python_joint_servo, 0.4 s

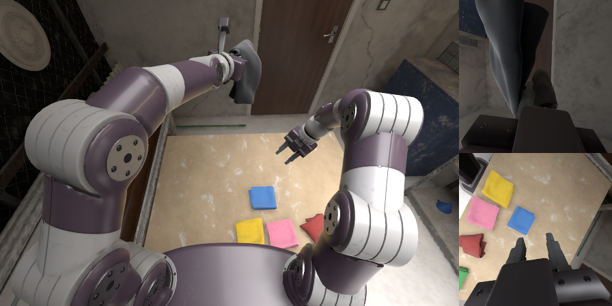R joints 15 20 30 87 29 50 -169, 471 -210 1201, 6 37 -93, 71 63 30, 40. L joints -22 -2 33 78 15 -1 155, 605 -26 1504, 88 -35 -31, 41 90 16, 10. Torso joints 930. Base. Head 0 52. Camera 18 -1 1799, 62 0 -79, 0 -100 0
right.servo_j([0.256, 0.341, 0.524, 1.510, 0.514, 0.874, -2.947])
right.gripper.move(0.040)
left.servo_j([-0.378, -0.039, 0.575, 1.367, 0.261, -0.017, 2.709])
left.gripper.move(0.010)
torso.move(0.930)
base.move(0.000, 0.000, 0.000)
head.move(-0.001, 0.906)

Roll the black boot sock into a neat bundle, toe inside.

left.servo_j([-0.378, -0.038, 0.573, 1.369, 0.263, -0.018, 2.710])
left.gripper.move(0.006)
